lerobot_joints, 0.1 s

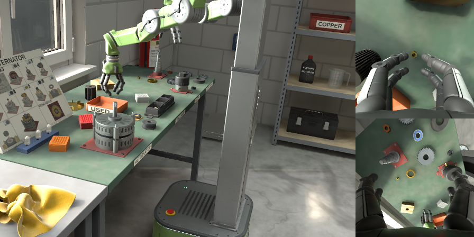R joints 34 -28 86 52 125 142 -61, 397 -413 241, 0 0 -100, -87 49 0, 126, tips 19 -83 141, 18 82 142, -18 83 142, -18 -83 141. L joints -24 17 40 17 25 -87 103, 529 0 29, 0 0 -100, -59 -81 0, 26, tips 19 22 147, 18 -21 147, -18 -21 147, -18 21 147. Torso joints 784. Base. Camera -297 1672 614, 26 -90 -36, -95 -30 8
{"right_j1.pos": 34.4, "right_j2.pos": -28.3, "right_j3.pos": 86.2, "right_j4.pos": 52.2, "right_j5.pos": 124.9, "right_j6.pos": 141.9, "right_j7.pos": -60.5, "right_grip.pos": 100, "right_thumb_x.pos": 18.8, "right_thumb_y.pos": -82.6, "right_thumb_z.pos": 140.9, "right_index_x.pos": 18.4, "right_index_y.pos": 82.5, "right_index_z.pos": 141.6, "right_middle_x.pos": -18.4, "right_middle_y.pos": 82.7, "right_middle_z.pos": 141.5, "right_ring_x.pos": -18.4, "right_ring_y.pos": -82.7, "right_ring_z.pos": 140.9, "left_j1.pos": -23.8, "left_j2.pos": 16.7, "left_j3.pos": 39.6, "left_j4.pos": 16.6, "left_j5.pos": 25.2, "left_j6.pos": -86.7, "left_j7.pos": 102.8, "left_grip.pos": 21, "left_thumb_x.pos": 18.6, "left_thumb_y.pos": 21.5, "left_thumb_z.pos": 146.7, "left_index_x.pos": 18.4, "left_index_y.pos": -21.0, "left_index_z.pos": 146.8, "left_middle_x.pos": -18.4, "left_middle_y.pos": -21.1, "left_middle_z.pos": 146.7, "left_ring_x.pos": -18.4, "left_ring_y.pos": 21.3, "left_ring_z.pos": 146.7, "t1.pos": 783.7, "forward.pos": 0.0, "left.pos": 0.0, "turn_left.pos": 0.0}

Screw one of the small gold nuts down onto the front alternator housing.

{"right_j1.pos": 34.4, "right_j2.pos": -28.3, "right_j3.pos": 86.2, "right_j4.pos": 52.1, "right_j5.pos": 124.9, "right_j6.pos": 141.9, "right_j7.pos": -60.6, "right_grip.pos": 100, "right_thumb_x.pos": 18.8, "right_thumb_y.pos": -83.3, "right_thumb_z.pos": 140.5, "right_index_x.pos": 18.4, "right_index_y.pos": 82.5, "right_index_z.pos": 141.5, "right_middle_x.pos": -18.4, "right_middle_y.pos": 83.4, "right_middle_z.pos": 141.7, "right_ring_x.pos": -18.4, "right_ring_y.pos": -83.7, "right_ring_z.pos": 141.2, "left_j1.pos": -23.5, "left_j2.pos": 18.4, "left_j3.pos": 36.6, "left_j4.pos": 16.3, "left_j5.pos": 24.6, "left_j6.pos": -84.3, "left_j7.pos": 101.3, "left_grip.pos": 21, "left_thumb_x.pos": 18.6, "left_thumb_y.pos": 21.1, "left_thumb_z.pos": 146.8, "left_index_x.pos": 18.4, "left_index_y.pos": -21.3, "left_index_z.pos": 147.0, "left_middle_x.pos": -18.4, "left_middle_y.pos": -21.4, "left_middle_z.pos": 146.9, "left_ring_x.pos": -18.4, "left_ring_y.pos": 21.5, "left_ring_z.pos": 147.0, "t1.pos": 783.7, "forward.pos": -0.1, "left.pos": 0.1, "turn_left.pos": 0.0}
